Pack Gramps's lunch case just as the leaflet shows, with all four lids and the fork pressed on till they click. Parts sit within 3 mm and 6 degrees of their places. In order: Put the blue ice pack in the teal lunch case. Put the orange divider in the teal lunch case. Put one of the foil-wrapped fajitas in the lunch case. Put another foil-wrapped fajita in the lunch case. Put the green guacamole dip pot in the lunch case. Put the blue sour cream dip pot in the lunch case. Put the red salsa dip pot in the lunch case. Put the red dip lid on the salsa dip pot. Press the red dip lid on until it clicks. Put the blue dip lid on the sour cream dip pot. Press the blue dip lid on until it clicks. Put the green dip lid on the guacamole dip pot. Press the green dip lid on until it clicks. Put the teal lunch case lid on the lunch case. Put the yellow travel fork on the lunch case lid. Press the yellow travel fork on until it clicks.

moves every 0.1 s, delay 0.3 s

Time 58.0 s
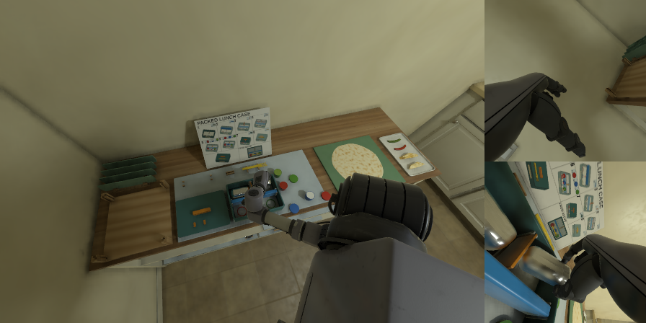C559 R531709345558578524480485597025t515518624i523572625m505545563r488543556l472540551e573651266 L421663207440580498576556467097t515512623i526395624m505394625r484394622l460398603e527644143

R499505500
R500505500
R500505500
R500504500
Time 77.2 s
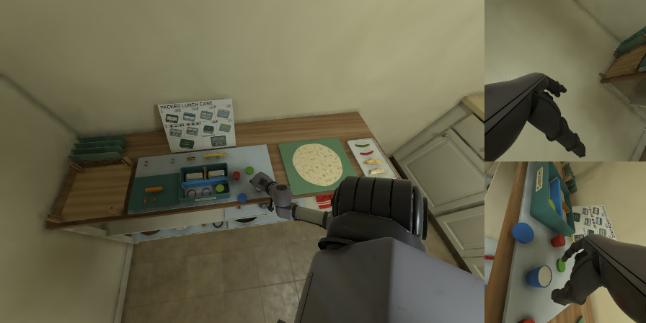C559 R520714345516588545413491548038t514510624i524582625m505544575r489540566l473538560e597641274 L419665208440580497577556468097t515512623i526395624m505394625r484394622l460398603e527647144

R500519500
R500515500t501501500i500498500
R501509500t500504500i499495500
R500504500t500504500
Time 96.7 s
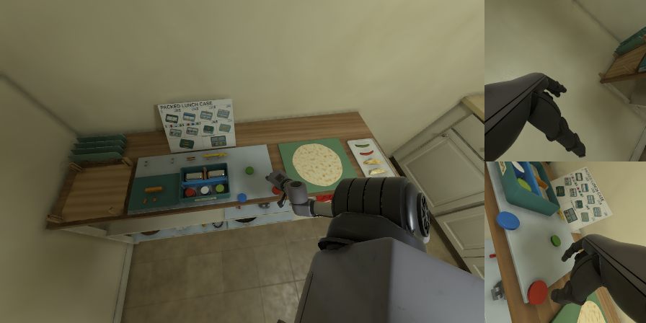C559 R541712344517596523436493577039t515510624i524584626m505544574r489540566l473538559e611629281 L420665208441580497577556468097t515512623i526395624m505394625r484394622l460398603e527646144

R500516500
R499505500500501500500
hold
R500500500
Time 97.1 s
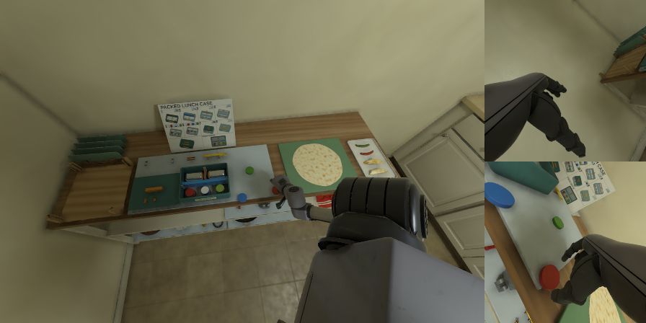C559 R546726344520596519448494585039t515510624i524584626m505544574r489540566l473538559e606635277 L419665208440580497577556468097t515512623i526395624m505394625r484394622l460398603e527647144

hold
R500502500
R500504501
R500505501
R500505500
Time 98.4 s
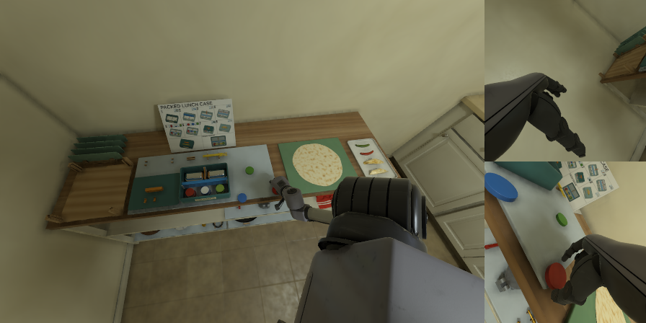C559 R545730344520596519449494586039t515510624i524584626m505544574r489540566l473538559e602638276 L419665208440580497577556468097t515512623i526395624m505394625r484394622l460398603e527647144

hold
R500500500
hold
hold
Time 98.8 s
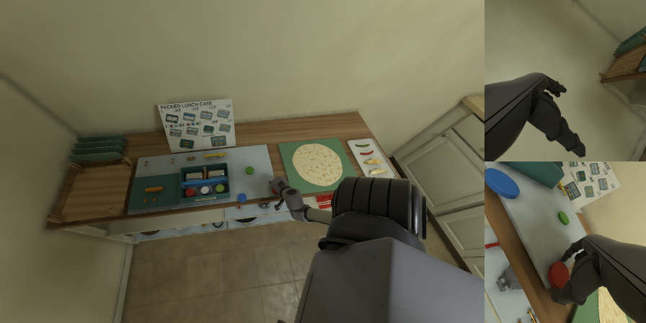C559 R545732344520596519448494585039t515510624i524583626m505544574r489540566l473538559e601638276 L419665208440580497577556468097t515512623i526395624m505394625r484394622l460398603e527646144

hold
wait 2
Rt500503500i500499500
R500501500t500506500i500496500
hold
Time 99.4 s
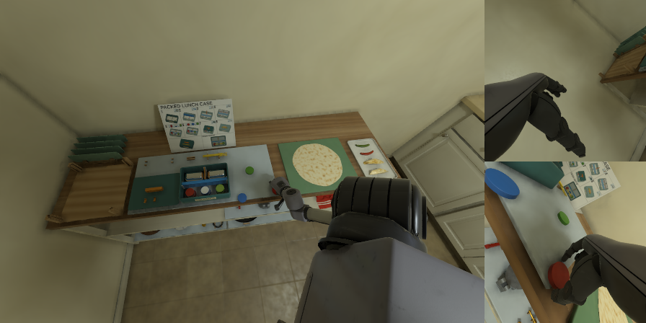C559 R545732344520596519449494586039t515510624i524583626m505544574r489540566l473538559e601638276 L419665208440580497577556468097t515512623i526395624m505394625r484394622l460398603e527647144

R500501499i500495500
R501501499500500499500t500502500i500495500
Rt500502500
Rt500503500i500495500
Rt500503500
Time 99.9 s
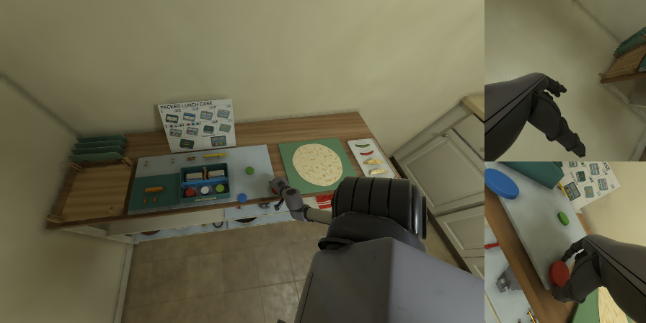C559 R545732344520596519449494586032t515515624i524581626m505544574r489540566l473538559e601639276 L419665208440580497577556468097t515512623i526395624m505394625r484394622l460398603e527647144

Rt500502500i500497500
Rt500506499i499492499m500500498r500500498l500500499
Rt501510498i499488498m500500497r500500497l500500497
Ri499488498m500500497
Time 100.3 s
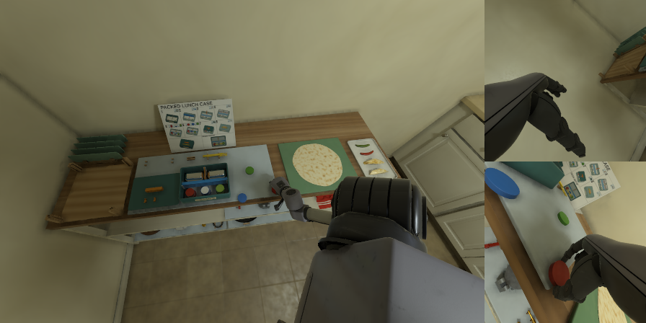C559 R545732344521596519448494585030t515516624i523579626m505544574r489540566l473538559e601639276 L419665208440580497577556468097t515512623i526395624m505394625r484394622l460398603e527647144

Rt502511499i499487498m500500497r500500497
Rm500500497r500500497l500500498
Rm500500497l500500498
R500502499m500500497r500500497l500500498
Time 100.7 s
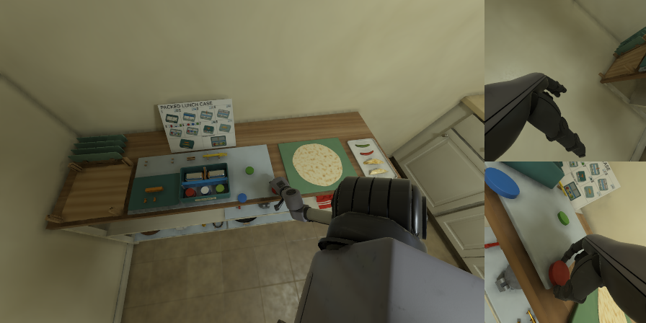C559 R545732344521596519448494585028t514518624i523578626m505544571r489540563l473538556e601639276 L419665208440580497577556468097t515512623i526395624m505394625r484394622l460398603e527647144

Rm500500497l500501498
R501503499499501501500m500500497r500501497l500501498
hold
Rm500500497r500501498l500501498
hold
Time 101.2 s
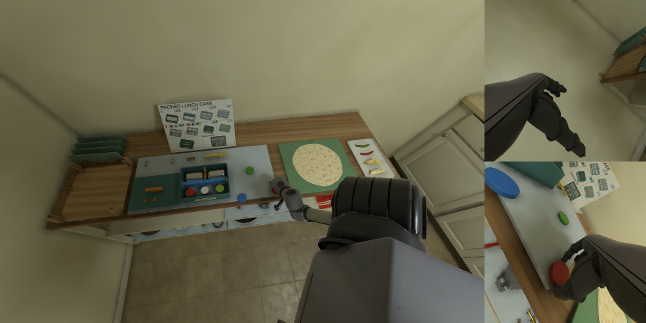C559 R545732344520596519449494586028t514518624i523578625m505544566r489540559l473538554e601639276 L419665208440580497577556468097t515512623i526395624m505394625r484394622l460398603e527647144

R501500498500499499500
R501489498500497499500m500501499r500502499l500501499
R500475499500495500500
R499460502500490500500
R497451501500486500500
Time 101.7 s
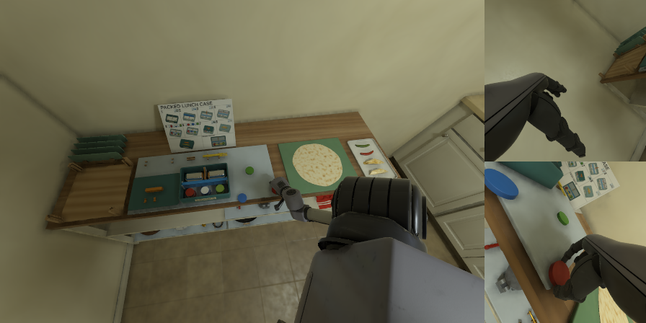C559 R545732344520596519449494586028t514517624i523578625m505544563r488541557l472540551e601638276 L419665208440580497577556468097t515512623i526395624m505394625r484394622l460398603e527647144

R489450499500483499500
R479453498500483499500
R466465497500483500500
R456476497500483500500
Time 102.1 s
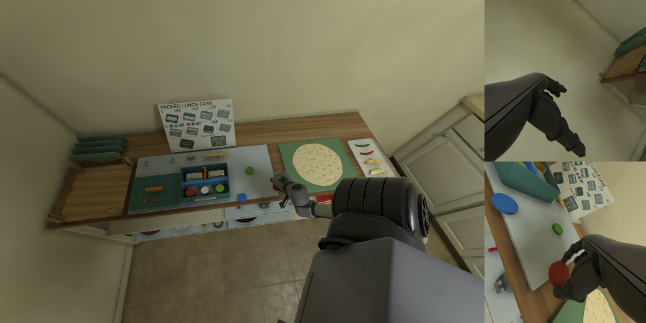C559 R545717344517596522438494578029t515517624i523577625m505545562r488543556l472540551e612628281 L419665208440580497577556468097t515512623i526395624m505394625r484394622l460398603e527646144

R448488496500483500500
R448497496499483500500
R446500496500482500500
R447499496500483500500
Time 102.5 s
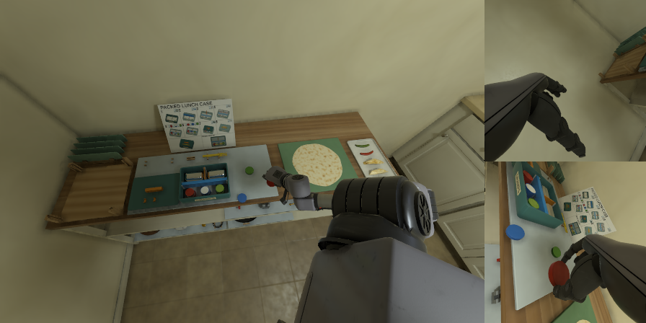C559 R532701343512596525420494560029t515517624i523577625m505545562r488543556l472540551e614623289 L419665208440580497577556468097t515512623i526395624m505394625r484394622l460398603e527647144

R445499496500483500500
R446499497500482500500
R447500497500482500500
R447500497500483500500
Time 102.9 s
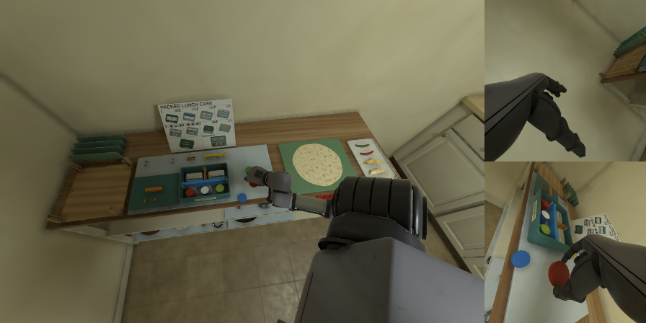C559 R509700341506596527408495539029t515517624i523577625m505545562r488543556l472540551e599639283 L419665208440580497577556468097t515512623i526395624m505394625r484394622l460398603e527647145

R448500496500483500500
R447500496500483500500
R447499497500483500500
R448499497500483500500
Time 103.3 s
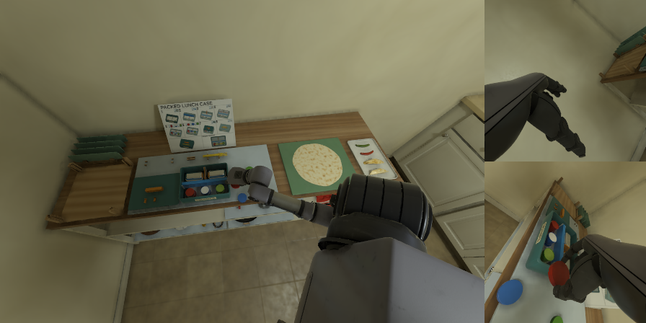C559 R486700340499596528401495514029t515517624i523577625m505545562r488543556l472540551e579650282 L419665208440580497576556468097t515512623i526395624m505394625r484394622l460398603e527647145

R447499497500483500500
R447500497500483500500
R446500497500483501500
R447500497500483501500
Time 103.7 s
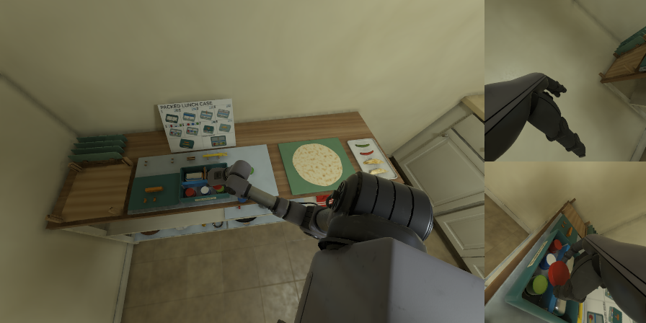C559 R463700338492596527401495489029t515517624i523577625m505545562r488543556l472540551e556655284 L419665208440580497577556468097t515512623i526395624m505394625r484394622l460398603e527647145

R449504497500483500500
R453510498500484500500
R469520498500489500500
R486528499500494500500
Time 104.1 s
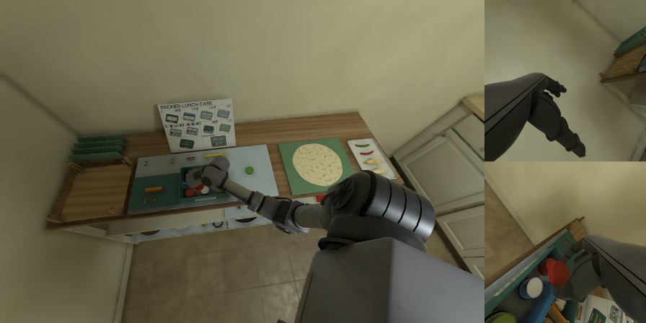C559 R440701337486596524407495465029t515517624i523577625m505545562r488543556l472540551e533653288 L419665208440580497576556468097t515512623i526395624m505394625r484394622l460398603e527647145

R498530499
R500525500t502512498i499489499
R500514500
hold
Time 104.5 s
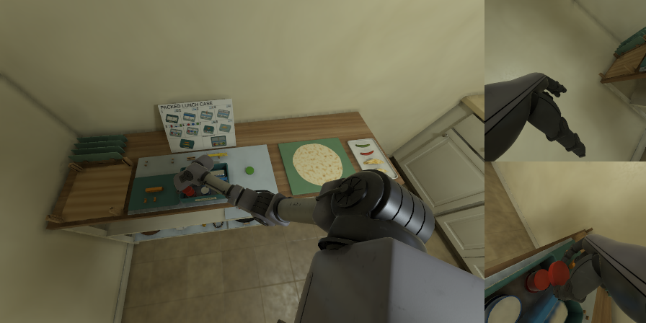C559 R426708336482596521414495449029t515517624i523577625m505545562r488543556l472540551e517647293 L419665208440580497576556468097t515512623i526395624m505394625r484394622l460398603e527647144

hold
hold
hold
hold
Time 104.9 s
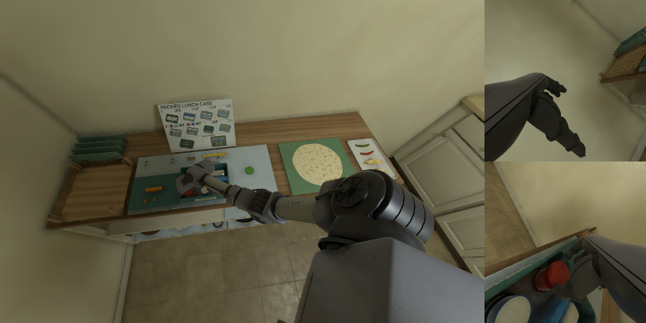C559 R426715336482596521414495449028t515518624i523578626m505545562r488543556l472540551e515646294 L419665208440580497577556468097t515512623i526395624m505394625r484394622l460398603e527647144

R501502500
R502504500
R502505500
R502505501
R502505501499499500500
R501505501
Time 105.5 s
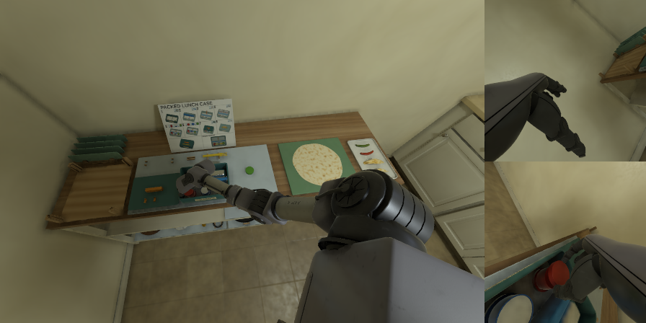C559 R426716336482596521414495449028t515518624i523578626m505545562r488543556l472540551e515646294 L419665208440580497577556468097t515512623i526395624m505394625r484394622l460398603e527647144

R500505501
R500506500
R500506500
R500505500
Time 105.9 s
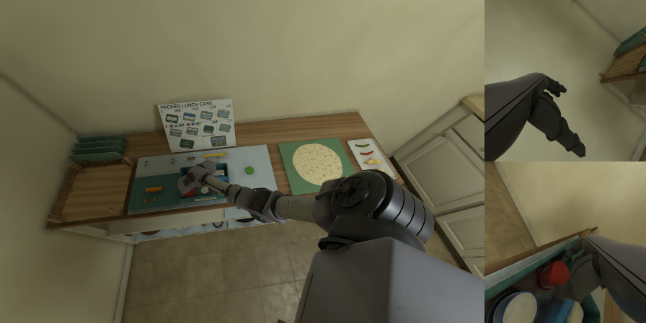C559 R427718336482596521415495448028t515518624i523578626m505545562r488543556l472540551e515645295 L419665208440580497577556468097t515512623i526395624m505394625r484394622l460398603e527647144

R500505500
hold
R500500500
hold
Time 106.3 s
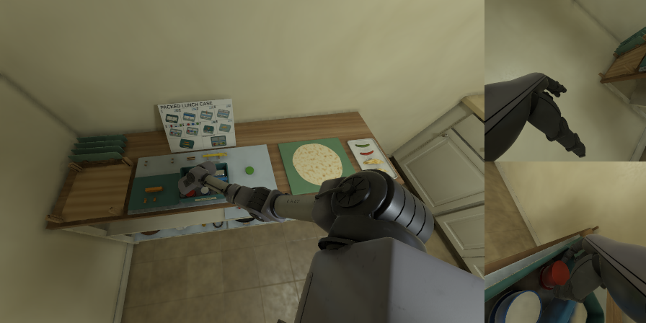C559 R427720336482596520415495448028t515518624i523578626m505545562r488543556l472540551e514645296 L419665208440580497577556468097t515512623i526395624m505394625r484394622l460398603e527647144

hold
hold
hold
hold
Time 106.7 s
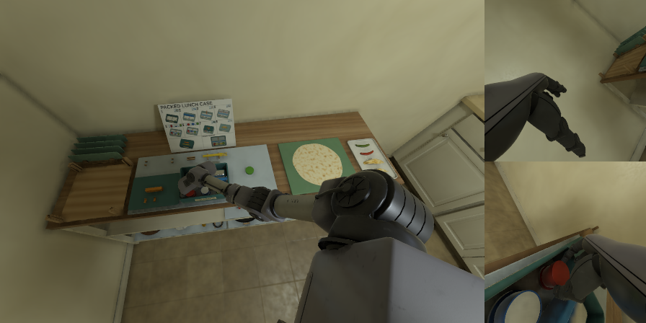C559 R427720337482596520415495448029t515518624i523578626m505545562r488543556l472540551e514645296 L419665208440580497577556468097t515512623i526395624m505394625r484394622l460398603e527647144

Rt503511498
Rt501505499i499495499
R501500499t499500500i500501500
Rt500499500
hold
R499498500t501499500i500501500
R499496500t500499500
R500494500t501500500i500499499m500499505r500498505l500498504
R500494500500501501500i500495500m500499512r500497510l501497509
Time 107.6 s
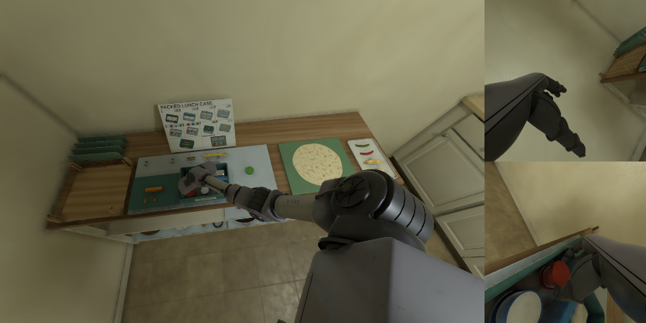C559 R427720336482596520415495448031t514516624i523579626m505545562r488543556l472540551e514645295 L419665208440580497577556468097t515512623i526395624m505394625r484394622l460398603e527647144

R500494500499503501500i499492500
R499494500499504501500i499490500
R499495500499504502500t500503500i500498500
R498498500499505503500t500509500i500496499m500500499r500500499l500500499
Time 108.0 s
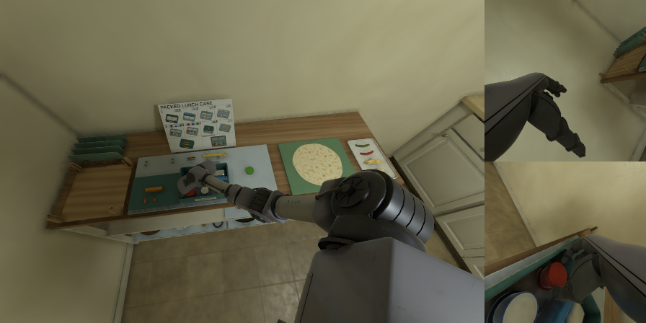C559 R427718336481596521414494449030t515515624i523577626m505543571r489540563l473538557e515645295 L419665208440580497577556468097t515512623i526395624m505394625r484394622l460398603e527647144

R499500501t500501500i500498500m500499500r500500501l500501500
R500501500t500502500i500496500r500500501
Rt500504500m500500501l500500501
R500502500t500504500i500498500
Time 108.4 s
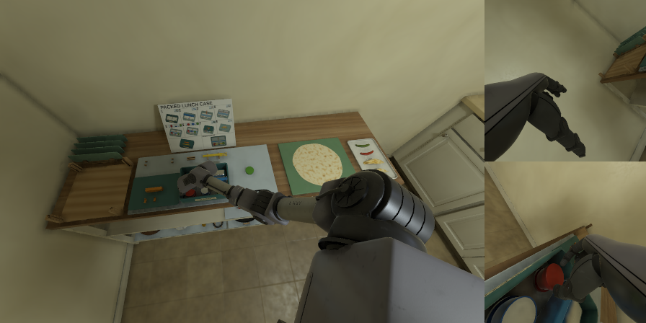C559 R426717336480596520411491455021t515520624i523570625m505544574r489540565l473537559e517647294 L419665208440580497577556468097t515512623i526395624m505394625r484394622l460398603e527647144

R500503500t500504500
R500503500t500501500i500499500
R500504500t500505499i499494499m500500498r500500499l500500499
R500505500t500507499i499493498m500500497r500500497l500500497
